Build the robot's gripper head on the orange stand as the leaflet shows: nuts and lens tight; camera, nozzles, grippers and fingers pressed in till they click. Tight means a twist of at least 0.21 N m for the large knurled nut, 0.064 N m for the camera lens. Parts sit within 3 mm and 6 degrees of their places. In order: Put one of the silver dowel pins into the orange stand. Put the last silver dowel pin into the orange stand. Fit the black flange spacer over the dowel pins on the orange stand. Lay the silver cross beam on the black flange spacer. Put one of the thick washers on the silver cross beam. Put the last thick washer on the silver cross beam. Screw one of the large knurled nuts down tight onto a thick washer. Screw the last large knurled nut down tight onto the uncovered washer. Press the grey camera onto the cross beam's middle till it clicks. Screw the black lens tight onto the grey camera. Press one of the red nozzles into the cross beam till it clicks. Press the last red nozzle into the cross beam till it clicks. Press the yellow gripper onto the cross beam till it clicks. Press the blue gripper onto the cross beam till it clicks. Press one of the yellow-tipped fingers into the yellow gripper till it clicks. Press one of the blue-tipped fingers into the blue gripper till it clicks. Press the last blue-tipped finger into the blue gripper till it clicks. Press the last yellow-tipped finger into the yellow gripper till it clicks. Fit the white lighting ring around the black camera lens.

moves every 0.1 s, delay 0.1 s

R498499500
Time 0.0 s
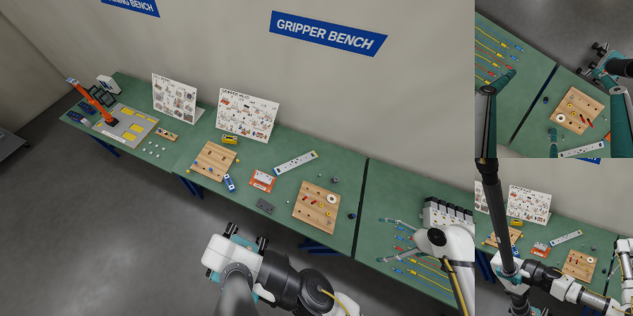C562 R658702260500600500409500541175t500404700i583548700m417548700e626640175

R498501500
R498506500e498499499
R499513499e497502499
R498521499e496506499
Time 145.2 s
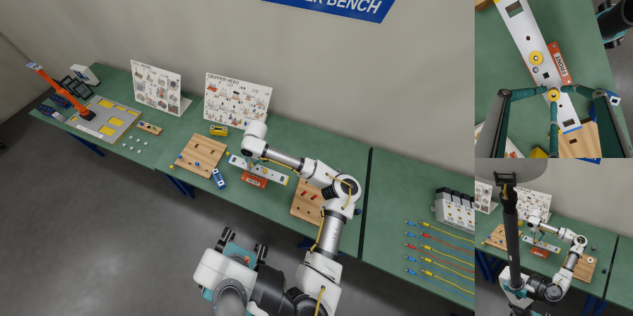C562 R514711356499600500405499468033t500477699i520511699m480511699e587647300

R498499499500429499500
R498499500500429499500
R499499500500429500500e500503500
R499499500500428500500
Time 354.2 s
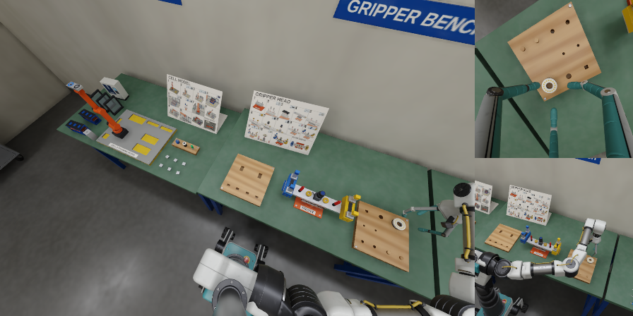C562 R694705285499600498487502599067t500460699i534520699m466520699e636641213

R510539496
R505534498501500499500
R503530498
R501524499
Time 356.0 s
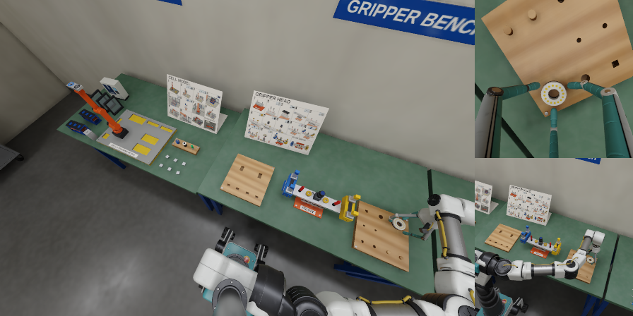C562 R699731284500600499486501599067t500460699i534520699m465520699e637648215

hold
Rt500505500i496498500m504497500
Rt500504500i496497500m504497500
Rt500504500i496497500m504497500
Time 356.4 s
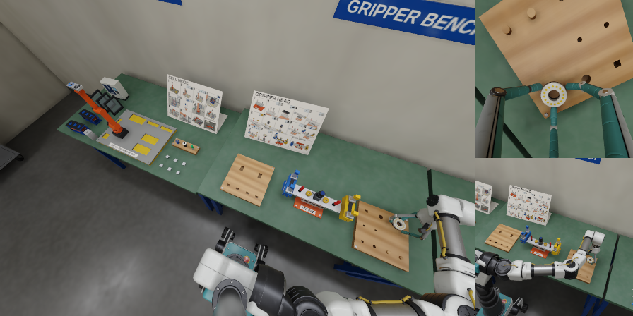C562 R699732284500600499486501599056t500466699i530517699m470517699e637649215

Rt500504500i496497500m501500500
Rt500503499i496498499m504498499
Rt500507499i491495498m510494498
Rt500511498i485492496m516491496
Ri486492496m515491496
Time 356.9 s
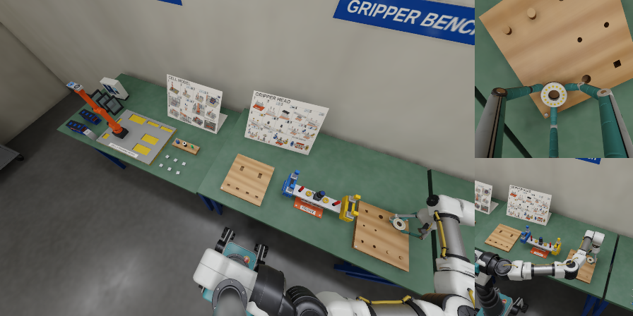C562 R699732284500600499486501599052t500468699i528516699m472516699e637649215

hold
hold
R498491499
R497482500
R495472500
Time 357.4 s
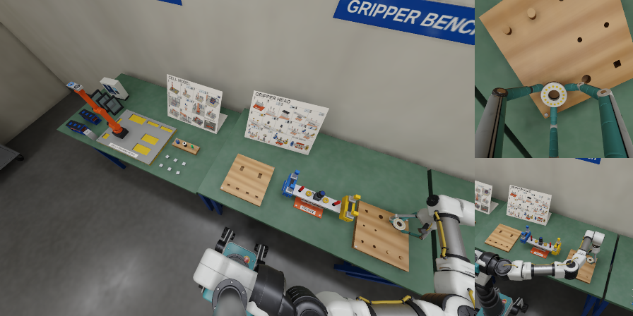C562 R699732284500600499486501599051t500469699i527516699m472516699e637649214

R492467501
R486461503
R480458505e499488496
R470455507500501500500
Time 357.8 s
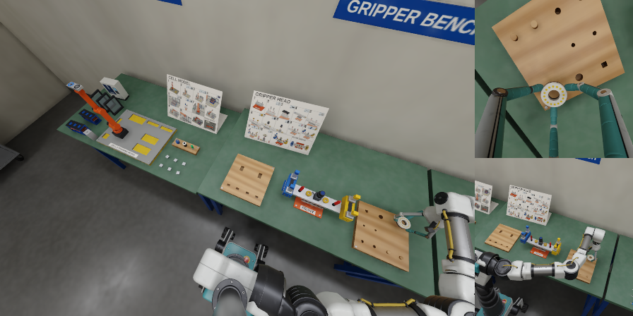C562 R697723284500600500487500599051t500469699i527516699m472516699e636646213

R462453509
R453454512
R446455515
R440457517
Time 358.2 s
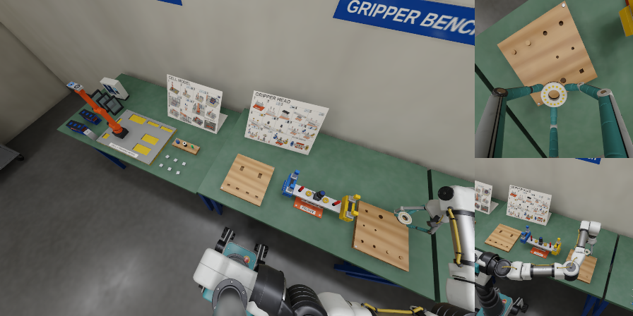C562 R685706288501600500487500599051t500469699i527516699m472516699e636643209

R436460517500501501500e498489500
R433464517
R432467517
R432471518
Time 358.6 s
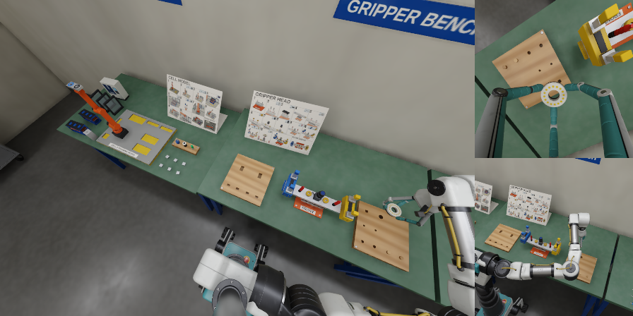C562 R663691294501600500488500599051t500469699i527516699m472516699e635639207

R433475518
R434479518e498485514
R437483517
R440486515500501501500
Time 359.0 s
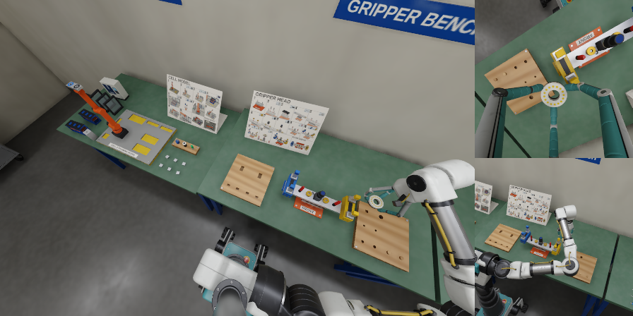C562 R639682300501600500488500599051t500469699i527516699m472516699e635634212

R443489514
R447493514
R450495513
R453499512
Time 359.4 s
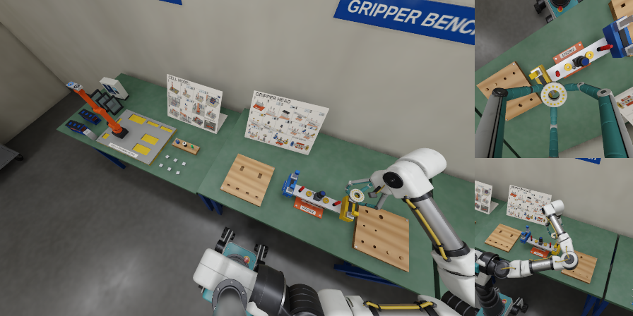C562 R621678305501600500489500599051t500469699i527516699m472516699e634629218

R457501511e496490517
R461505509
R466508508
R472513507
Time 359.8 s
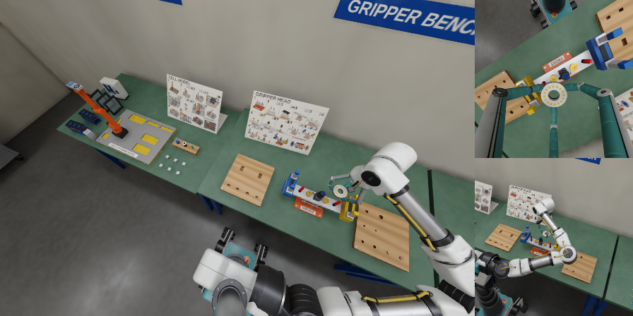C562 R604679310501600500489500599051t500469699i527516699m472516699e633626225

R479516506
R485518503
R491517501
R496516499
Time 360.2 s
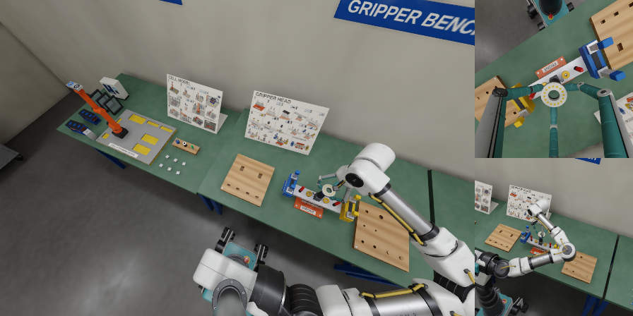C562 R596685312500600500489500599051t500469699i527516699m472516699e633626230

R498513499
R499507500
hold
Ri487492497m515493497
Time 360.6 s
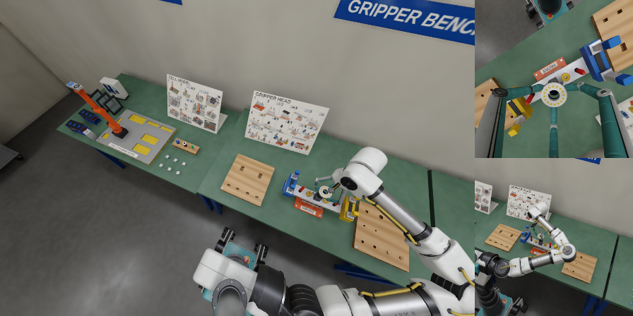C562 R595690312500600500489500599051t500469699i527516699m472516699e633628230

hold
hold
R498500499
R498502499
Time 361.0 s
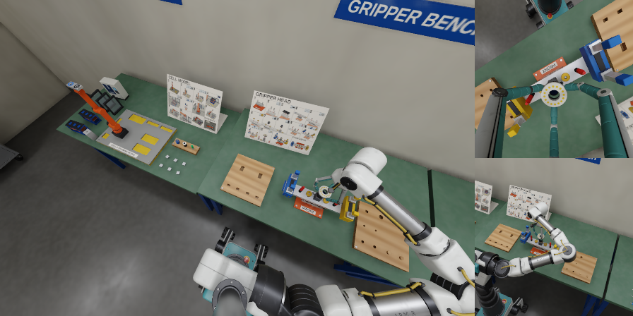C562 R595690312500600500489500599051t500469699i528516699m473517700e633628230

R498503499
R499503499m514491496
R499503500
R499502500
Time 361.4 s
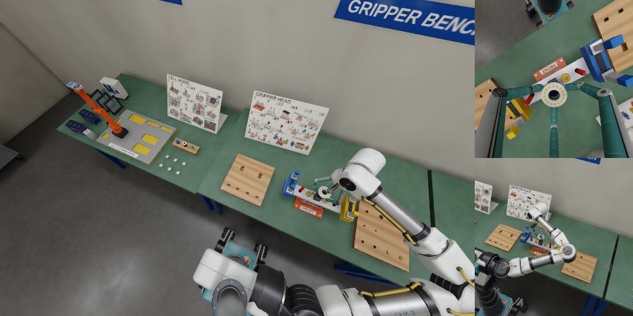C562 R595691312500600500489500599051t500469699i528516699m472516700e633629229

R498502500
R498502499
R498503499
R499503499
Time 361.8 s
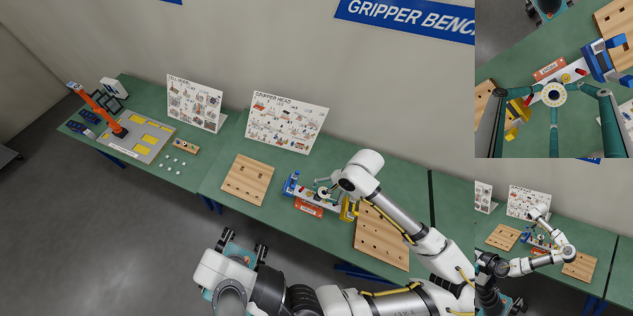C562 R595693312500600500489500599051t500469699i528516699m472516699e634629230

R499505499
R498505499
R498505499
R498505500
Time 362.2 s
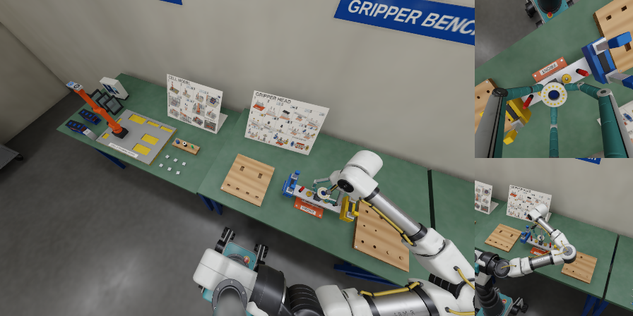C562 R595695312500600500489500599051t500469699i528516699m472516699e634630229

R499505500
R499503500
R498502500
R498501499
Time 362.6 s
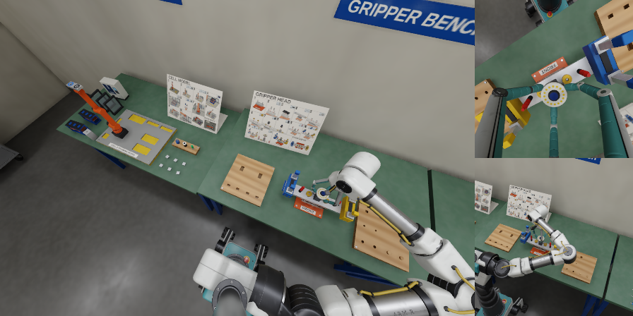C562 R595697312500600500489500599051t500469699i528516699m472516699e634631229

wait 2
Rt500505499i493496499m507496499
Rt500499500i500500501m500500501
Ri501500500m499500500
Rt500498500i501501500m499501500
Rt500498500i502501499m499501499
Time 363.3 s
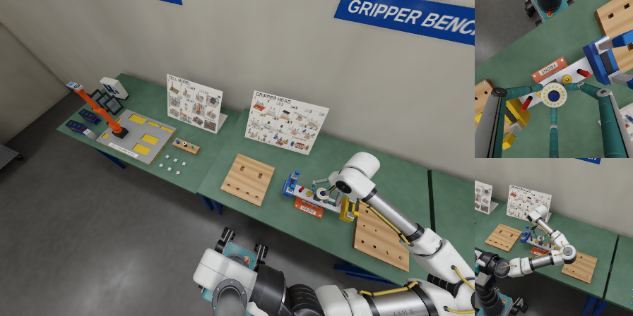C562 R595697312500600500489500599054t500467699i529517700m470517700e634631230

Rt500497500i502501500m498501500
Rt500494500i505503500m495503500
hold
R499499500
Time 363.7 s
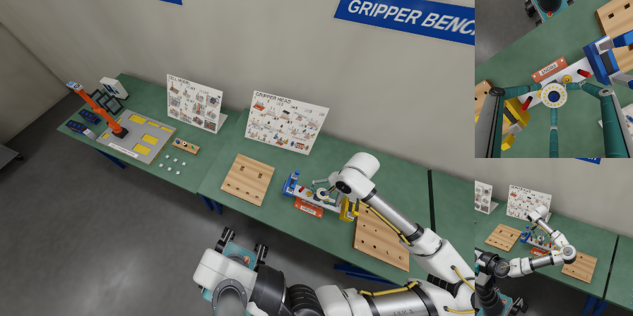C562 R595697312500600500489500599064t500462699i533519700m467519700e634631229

hold
R499494500e499496499
R498486499
R498475499
R498467500
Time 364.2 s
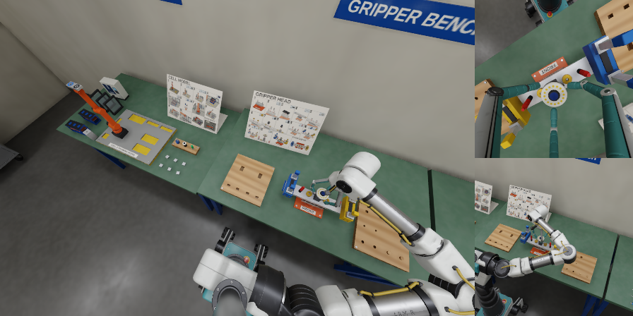C562 R595696312500600500489500599067t500460699i534520700m465520700e634630229

R499462500
R498462500
R499464499
R498469499e496487500
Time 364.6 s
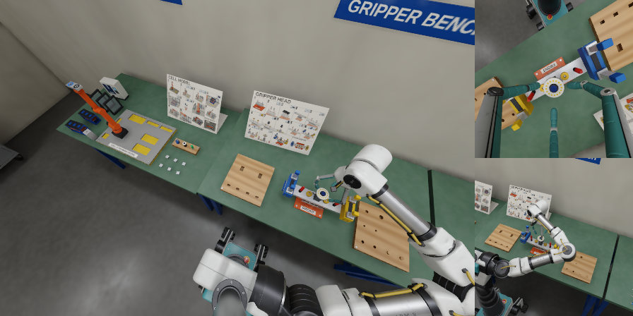C562 R595684312500600500489500599067t500460699i534520700m465520700e633626230

R499477499
R498487499
hold
hold
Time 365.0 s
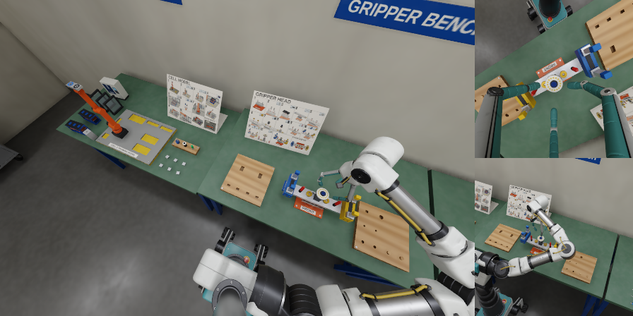C562 R595675312500600500489500599067t500460699i534520700m465520700e631622230

R499499500
hold
hold
hold
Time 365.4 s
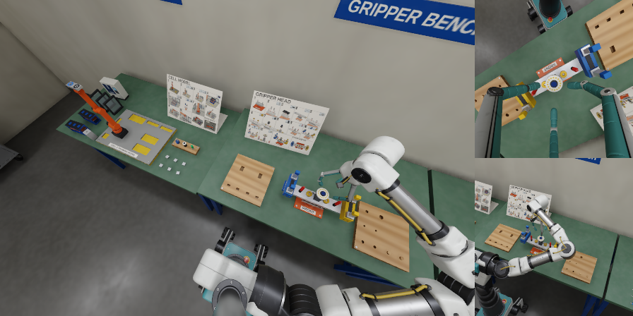C562 R595675312500600500489500599067t500460699i534520700m465520700e631621230

hold
hold
hold
hold
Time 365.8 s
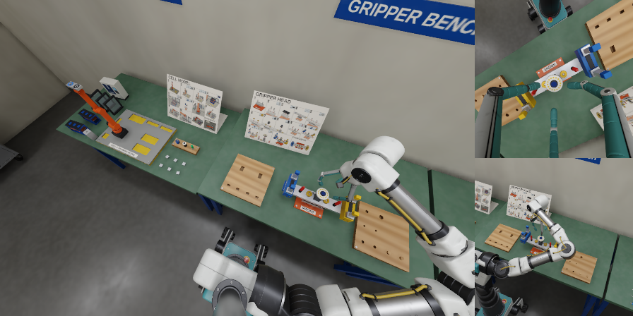C562 R595675312500600500489500599067t500460699i534520700m465520700e631621230

done
